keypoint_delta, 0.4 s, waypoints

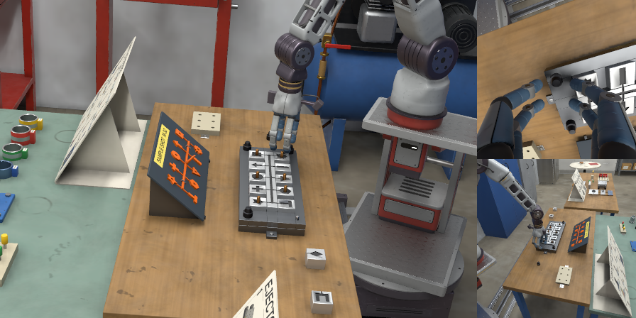R 193 907 1871, 0 100 1, -27 1 -96, 42, tips 19 -29 147, 18 29 147, -18 28 147, -18 -29 147. Base. Camera 967, 4 46 89, 100 -8 0

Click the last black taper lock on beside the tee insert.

R496480511496499497504499504i500500500m500500500r500500500 B500500500
